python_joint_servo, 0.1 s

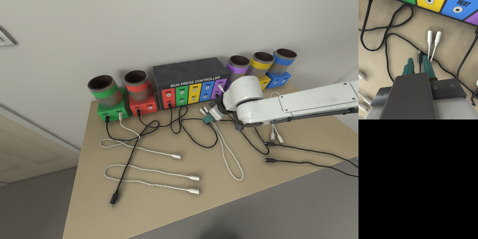R joints 63 95 -121 130 54 -47 51, 796 -36 52, 33 18 -93, 48 -88 0, 26. Torso joints 435. Base. Head -14 54. Camera 513 177 496, 56 -15 -81, -25 -97 0
arm.servo_j([1.108, 1.665, -2.116, 2.261, 0.945, -0.821, 0.887])
arm.gripper.move(0.026)
torso.move(0.435)
base.move(0.000, 0.000, 0.000)
head.move(-0.252, 0.949)

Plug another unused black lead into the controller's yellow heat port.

arm.servo_j([1.105, 1.575, -2.136, 2.236, 0.838, -0.901, 1.031])
arm.gripper.move(0.022)
torso.move(0.438)
head.move(-0.254, 0.950)
